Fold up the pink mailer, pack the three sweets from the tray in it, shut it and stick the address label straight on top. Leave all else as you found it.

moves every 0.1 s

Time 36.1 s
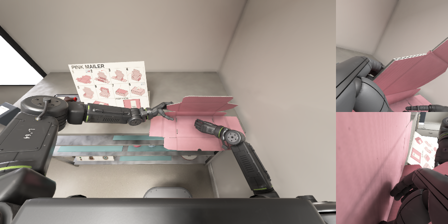C552 R549647338500561579400494504043t509514604i514570605m503569605r490571602l477573592e586622232 L506618339591530472465522409065t512499604i518422605m503421605r490422602l477422591e407569300 E500552

Rt504495501m500501500 L498513486511517512500
L498514487511516512500e508485507
Ri504500501 L498514488511516513500e508489506
L498511490509513511500m500502500
L499507494506508507500
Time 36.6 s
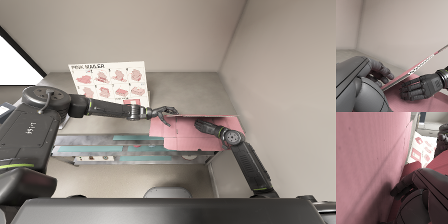C552 R549647338500561579400494504045t509513604i514570605m503570605r490571602l477573592e586622232 L504624333577549459442527423065t512499604i518422605m504421606r490421602l478424591e410563303 E500552

Rt504496500 L500501500501501501500t500495500i500507500m500499499l499504501
L502495506495494495500l499504501
L503490511491488491500t500495500i500502500
L503487513489485489500t500497500i500503500m500502500l499499499
L503486514489484488500t500494500i500504500m500503500r500501500
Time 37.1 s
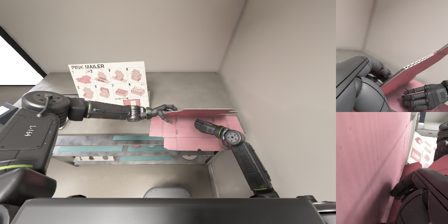C552 R549647338500561579400494504046t509512604i513570605m503570605r490571602l477573592e586621232 L505621337585539465454524415057t513493604i518427605m504421605r490421602l477430593e409566301 E500552

L503486515489483488500t500493500i500506500m500504500l500495499
L504487515488482489500t500493500i500506500m500504500
L503487516488482491500t500494500i500506500m500504500r500501500
L503488516488482492500t500504500i500499500m500506500r500507500l500501500
L503489517488482492500l499501500
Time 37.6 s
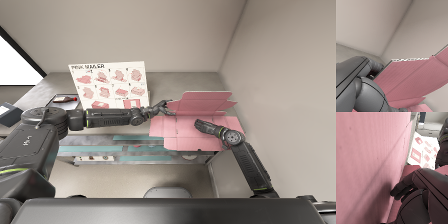C552 R549647338500561579400494504046t509512604i513570605m503570605r490571602l477573592e586621232 L507615344596522483480514403046t513488605i518431605m504428605r490426602l478428593e404577296 E500552

L502490519486483492500i500497500l500501500e498530485
L502491522485484493500l499498499e503520493
L502493525483486493500
L503495528481489493500l499496498
L502497530480491492500l499496498
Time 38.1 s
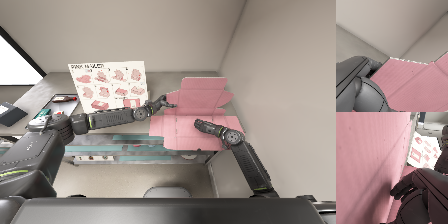C552 R549647338500561579400494504046t509512604i513570605m503570605r490571602l477573592e586621232 L508611354600510499500491400050t513492604i518429605m504429605r490429602l477429593e405583293 E500552

L502499531480492492500l499496498
L502503531480493491500l499496498
L502505531480493491500l499496497
L502507530479494491500l499495497
L501508530479494491500l498495497
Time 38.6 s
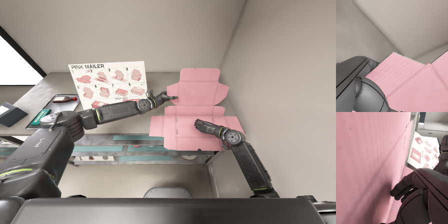C552 R549647338500561579400494504046t509512604i513570605m503570605r490571602l477573592e586621232 L509612367600498507506462408050t513492604i518429605m504429605r490429602l477425590e412584297 E500552

L493508526482495492500l500501500
L480506518488497495500
L468505511493498497500l501503502
L460503507496499498500
L458503505497499498500l500501501
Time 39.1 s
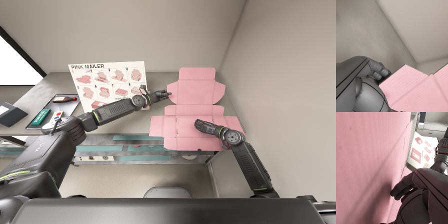C552 R549647338500561579400494504046t509512604i513570605m503570605r490571602l477573592e586621232 L499614374599492512506448415050t513492604i518429605m504429605r490429602l477426592e411588294 E500552

L458503505497499498500l500501500
L466502504497499499500
L479501502
hold
L498500500
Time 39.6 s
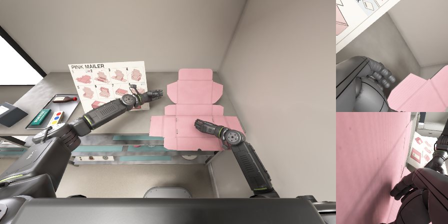C552 R550647338500561579400494504046t509511604i513570605m503570605r490571602l477573592e586621232 L488615375599492513506445417050t513492604i518429605m504429605r490429602l477427592e406591289 E500552

hold
hold
hold
hold
L502501501
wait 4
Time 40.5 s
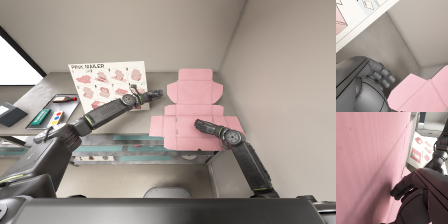C552 R549647338500561579400494504046t509511604i513570605m503570605r490571602l477573592e586621232 L488615376599492513506445417050t513492604i518429605m504429605r490429602l477427592e407591289 E500552

L501502498506503503500
L502503497512505507500
L503505496516507510500
L503505495517508511500
L504505495518508511500
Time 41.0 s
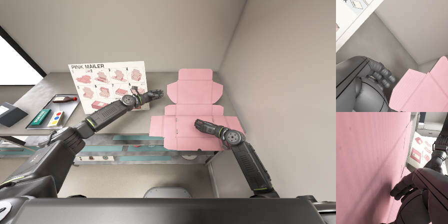C552 R549647338500561579400494504046t509511604i513570605m503570605r490571602l477573592e586621232 L489616375600498506505457410050t513492604i518429605m504429605r490429602l477427592e409596287 E500552

L504504495518508511500
L504504494518508511500
L504504494518508511500
L504504494518509511500
L504504495518509512500
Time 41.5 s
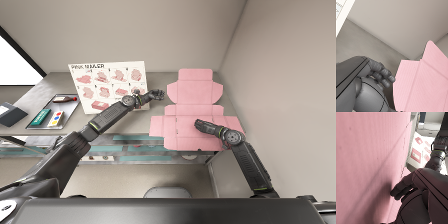C552 R549647338500561579400494504046t509511604i513570605m503570605r490571602l477573592e586621232 L490619372599516495498485401050t513492604i518429605m504429605r490429602l477427592e412601286 E500552

L505504495518508512500
L504504495518508511500e504503500
L504505494518508511500
L504505494518509511500
L504504494518509511500
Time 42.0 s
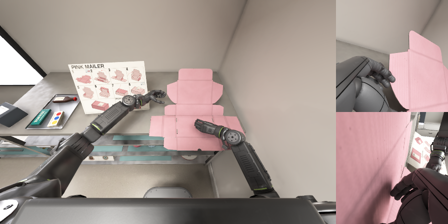C552 R549647338500561579400494504046t509511604i513570605m503570605r490571602l477573592e586621232 L492621369593534490486510401050t513492604i518429605m504429605r490429602l477427592e414602285 E500552

L504504495518509511500
L504504495518508511500
L504504495518508510500
L504505495518508510500
L504505495518509510500
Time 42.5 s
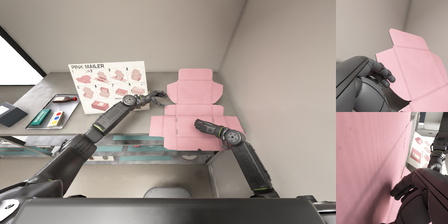C552 R549647338500561579400494504046t509511604i513570605m503570605r490571602l477573592e586621232 L493624367586551490471532410050t513492604i518429605m504429605r490429602l477427592e416604285 E500552

L504505496518509510500
L504505496518509510500
L503505496519509510500
L503505497519509510500
L503506497519509509500
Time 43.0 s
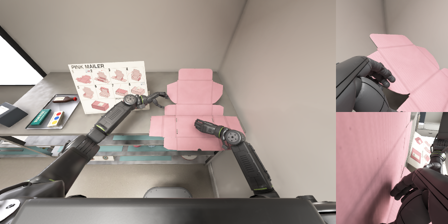C552 R549647338500561579400494504046t509511604i513570605m503570605r490571602l477573592e586621232 L494626365576565495454549426050t513492604i518429605m504429605r490429602l477427592e418605285 E500552

L503506497518509509500
L502505498518509509500
L502505498518510509500e503498503
L502505498519510509500e504498504
L502506499519510509500e504498504
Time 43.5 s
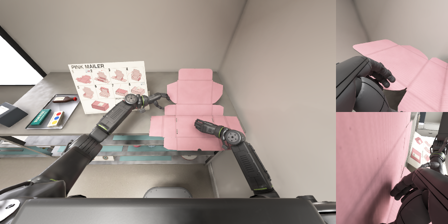C552 R549647338500561579400494504046t509511604i513570605m503570605r490571602l477573592e586621232 L495629365567574504438559448050t513492604i518429605m504429605r490429602l477427592e420605286 E500552

L502506499519510508500
L502507499518510508500
L501507499518510508500
L501506500518510508500
L501506500519510508500
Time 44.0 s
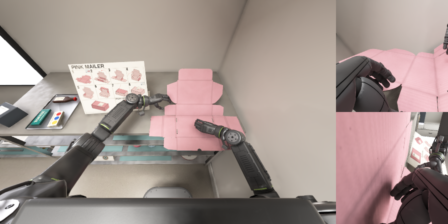C552 R549647338500561579400494504046t509511604i513570605m503570605r490571602l477573592e586621232 L495631365560578515427562472050t513492604i518429605m504429605r490429602l477427592e423605287 E500552

L501507501519510508500
L501507500519511508500
L501507500518511508500
L501507500518511508500
L501507500518510508500
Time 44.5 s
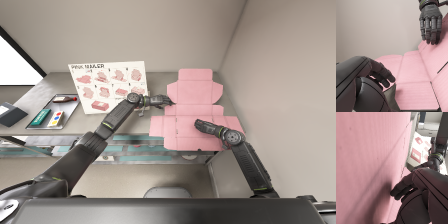C552 R549647338500561579400494504046t509511604i513570605m503570605r490571602l477573592e586621232 L495635365554579529417556503050t513492604i518429605m504429605r490429602l477427592e425605288 E500552

L501507500519510508500
L500507500519510508500
L500507500519510508500
L502507500517510507500
L508508500512507505500
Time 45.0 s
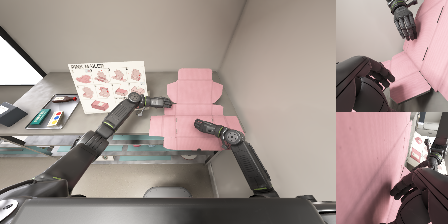C552 R549647338500561579400494504046t509511604i513570605m503570605r490571602l477573592e586621232 L495637366551575543414542529050t513492604i518429605m504429605r490429602l477427592e426605289 E500552

L515508500
L520507500
L520506499t500497500i500503500m500503500r500503500l500503500e511499504
L515501495500500502500i500502500m500501500r500505500l500505500
L507495491500500504500t500491499i500505500m500502500r500506500l500506500
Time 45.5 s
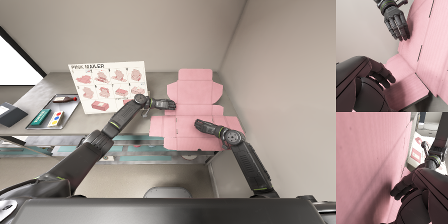C552 R549647338500561579400494504046t509511604i513570605m503570605r490571602l477573592e586621232 L502640366550574545414538534049t512492604i518431605m504431605r490431602l477430592e430605290 E500552

L504491487499500506500t501484499i500507500m500503500
L503490486498499506500t502477496i500510499m500505499
L505490485495497507500t502480497
L506491486491495508500t501486497i500508499m500507499r500503500l500503500
L506493486489493508500t501491498i500507499m500506500r500507500l500507500
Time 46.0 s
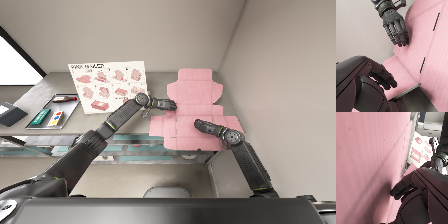C552 R549647338500561579400494504046t509511604i513570605m503570605r490571602l477573592e586621232 L503637360541580543410531530020t514471602i518442604m504437604r490436602l477434592e424604289 E500552

L507494487488492509500t501493498i500506499m500505500l500506500
L509495489487491509500t501491498i500507499m500506500r500506500l500505500
L511495490487490510500t500495499i500504500r500505500l500505500
L513497492487489511500t500495499i500503500m500504500r500504500l500505500
L513498493488489511500t501495498i500502499
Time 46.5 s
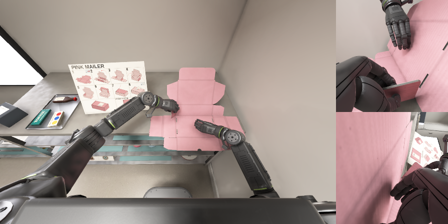C552 R549647338500561579400494504046t509511604i513570605m503570605r490571602l477573592e586621232 L506635355524592531403521513005t513465601i518450603m504445604r490445602l477444592e424599293 E500552

L514498495489489511500t501492497i500505499m500504499r500503500l500503500
L514499496490489510500t501498500i500502500m500503500r500504500l500504500
L511499498493492507500r500504500
L507500499t501498500i500502500m500502500r500504500l500503500
Ll500503500
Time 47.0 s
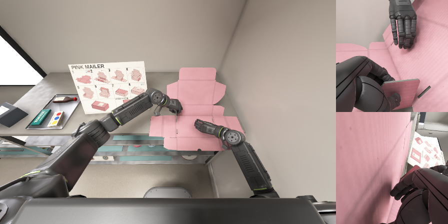C552 R549647338500561579400494504046t509511604i513570605m503570605r490571602l477573592e586622232 L510635353509597522401510498002t513464601i518452604m504449604r490450602l477448592e428596297 E500552

Lt501498500i500501500m500501500
Lt500501501l500501500
Lt500499500
Lt501494498i500503499m500502500r500503499l501502500
Lt502490496i499505498
Lt502490496i499505498m500503499r500503499
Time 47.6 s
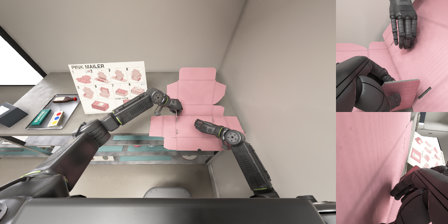C552 R549647338500561579400494504046t509511604i513570605m503570605r490571602l477573592e586621232 L510635353509597521400510498000t513464602i517453603m504451604r489451602l477450592e429596297 E500552

Lt502488495i500506498r500504499l500502499
Li500506498l500503499
Lm500502499
Lt502488495i499507498m500503499r501504498l501502500
hold
Lt501494498i500503499m500501500r500502499l500501500
Lt500500499i501500500m500499500r499500500l499500500
Lt500501500i501499500r500499500l500499500
Lt500501500i500498500m500498500r500498500l500498500
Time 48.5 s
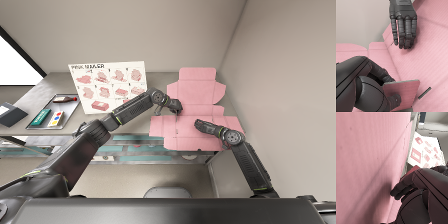C552 R549647338500561579400494504046t509511604i513570605m503570605r490571602l477573592e586622232 L510635353509597521400510498002t513466602i518453604m504451604r489451603l476450592e429596297 E500552

Lt500501500i500497500m500498500r500498500l500498500
L501500500i500498500
Li500500499
Lt501500500i500501500
Lt500506502i500500501m500502501r501506500l501507499
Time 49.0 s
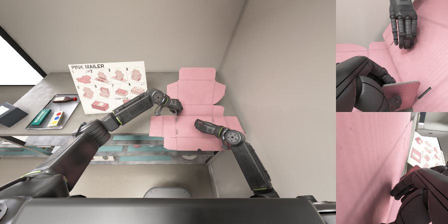C552 R549647338500561579400494504046t509511604i513570605m503570605r490571602l477573592e586621232 L511635353509597521400510498005t512468602i518451603m504449604r489449603l476448592e429596297 E500552

hold
Li500501501m500503501r501506499l501507499
Li500503501m500504501r500505499
Lm500504500
Li500505500m500505500l500499500
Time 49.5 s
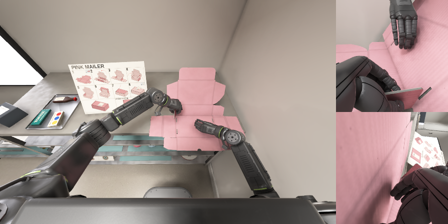C552 R549647338500561579400494504046t509511604i513570605m503570605r490571602l477573592e586621232 L511635353509597521400510498010t512475604i518452606m504453605r490457602l477455591e429596297 E500552

Lt501498500m500501500r500499500l501500500
Lt502490498i500504498m500501499r500501500
Lt503482495i499507497m500502498r500502499
Lt503478492i499508496m500504498
Lm500503498r501504498
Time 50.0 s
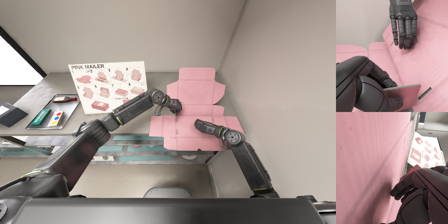C552 R549647338500561579400494504046t509511604i513570605m503570605r490571602l477573592e586621232 L511635353509597521400510498000t512470604i517459604m504457604r489455603l477454592e429596297 E500552

Li500507497m500505498
Li500508497
Ll500502499
hold
Lt503482493
L500501498
L500502494497498501500
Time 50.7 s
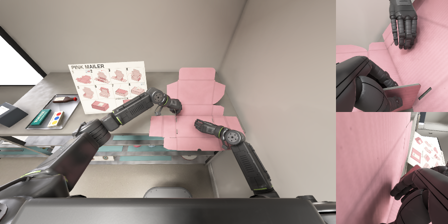C552 R549647338500561579400494504046t509511604i513570605m503570605r490571602l477573592e586621232 L511635353509597521400510498000t512469604i518459604m503457604r489456602l477454592e429596297 E500552

L500503489494497501500
L503504485492495502500
L506506484491495502500
L509507485490495502500
L511508486490495502500
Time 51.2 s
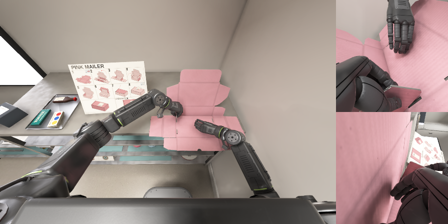C552 R549647338500561579400494504046t509511604i513570605m503570605r490571602l477573592e586621232 L512637348506599514400507493000t510470604i518460604m503458604r490456602l477455591e430597296 E500552

L513509487491495502500t506481492r500502499
L513510488491495503500
L511511492492496502500t507481492i498509495
L507514495492498501500
L505517497491500500500i499510494m501502499l496498501
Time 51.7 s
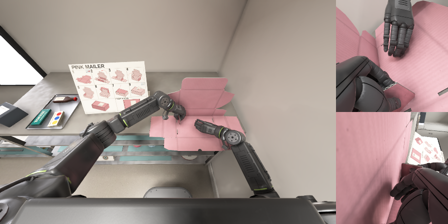C552 R550647338500561579400494504047t509510604i513569605m503570605r490571602l477573592e586621232 L516641345502600502401502485000t509469604i517458604m503459603r490459601l480457591e435598297 E500552

L503520499491500500500
R501504500 L502521500491500501500
R500502501 L502522501491500501500t503480492i497506497l498500500
R500501501e497502500
L501515502
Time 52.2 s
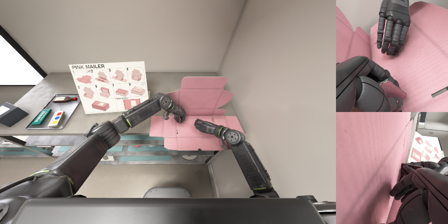C552 R550647339500561579400495504048t510510604i515570605m503570605r490571602l477573592e586622233 L517645344502600493401501486000t513469603i519458604m504459603r490459601l478456591e438599298 E500552

hold
hold
hold
L500506502
R500504501 L499503502
R497504501 L496502502
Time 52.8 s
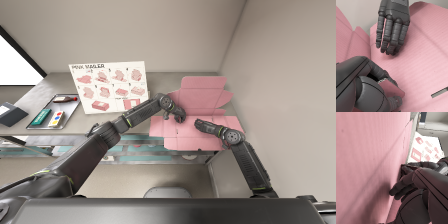C552 R549646339500561579400495504048t511509604i515570605m503570605r490571602l477573592e585622233 L516645344502600493401501486000t512468603i518457604m504458603r490459601l477456591e438599297 E500552

R492504500 L491503502e495497502
R484504500 L484503502
R476504500 L476504502
R468504500 L468504502t502484493i499510496m500505498
R462504499 L463503501
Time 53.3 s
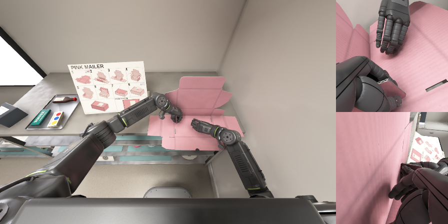C552 R543646339500561579400495505047t511508604i515564605m503570605r490571602l477573592e581624233 L510645344501600491401500486000t512467603i518457604m504457604r489456602l477455591e432598296 E500552

R459504498e473510503 L459503500i499508497r501504498
R457504498e470510503 L456503499
R455504498e469510503 L455503499
R455504498e469509503 L455503499
R455504498e473507504 L456503499499499500500
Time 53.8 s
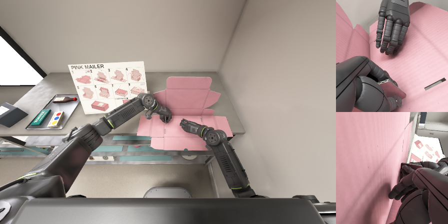C552 R527646339501561579400495505047t511508604i515563605m503570605r490571602l477573592e570628235 L493645344502600491401500486000t512468603i518458604m504457605r489456602l477455591e420598292 E500552

R456504498e481504507 L456503499
R458504498e489502509 L459503499
R462504498499498499500e493501511 L462503500499499500500
R467504498e496501511 L467503500
R473504498e498500510 L472503500
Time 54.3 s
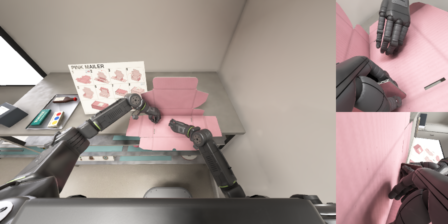C552 R512647338500561579400495504046t511508604i515563605m503570605r490571602l477573592e564629238 L479645343502600491401500486000t512468603i518458604m504457605r489456602l477455591e410597288 E500552

R479504498e498500507 L478503500
R484504498e496501504 L483503500t504484494m500507497
R489504498e496501502 L488503500
R493504498
hold
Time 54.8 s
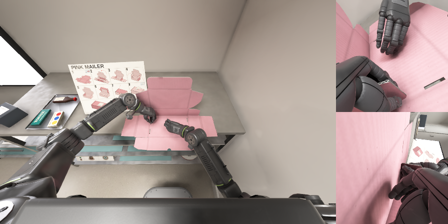C552 R505646338500561579400495503047t511508604i515564605m503570605r490571602l477573592e563629240 L472645343502600491401500486000t512469603i518458604m504457605r489456602l477455592e407596286 E500552

hold
hold
B500504500
B500516500
B499531500
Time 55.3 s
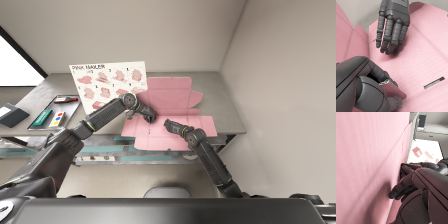C552 R504646338499561579400494503047t510508604i515564605m503570605r490571602l477573592e562629240 L471645343501600491401499486000t512469604i518459604m504457605r489456602l477455592e406596286 E500552

Lt505482493i499506498m500506496 B498542500
B498545500
B499539500
B499527500
hold
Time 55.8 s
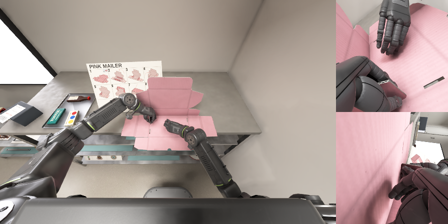C552 R506646338500561579400496503047t511508604i515564605m503570605r490571602l477573592e566629240 L473645343502600491401501486000t512468603i517458605m504457604r489456602l477454592e410596286 E500552

hold
hold
hold
hold
hold
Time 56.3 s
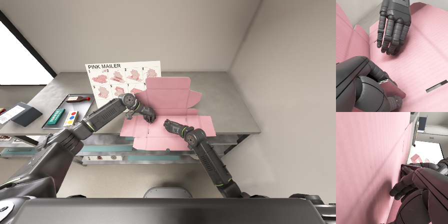C552 R505646338499561579400495503048t510510604i514570605m503570605r490571602l477573592e563629240 L472645343502600491401501485000t512468603i517458605m504457604r490457601l477456591e407596286 E500552

hold
R500500500500500500500 L501500500500500500500i500508496r500502499
L504500500
L507501501499500500500
L510502501
R501501499 L512504501498499500500
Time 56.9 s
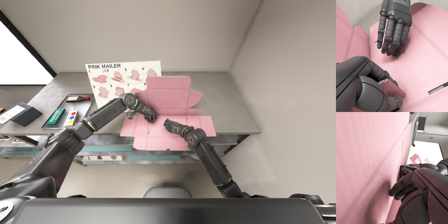C552 R505646338499561579400495503048t512509604i516569605m503570605r490571602l477573592e564629240 L474645344502600491401501485000t513468604i519457605m504458604r489458601l477456591e408596286 E500552

L510508501r501500500
L507512500
Lt502482492i498509496m500502499r500499501
hold
L503511500
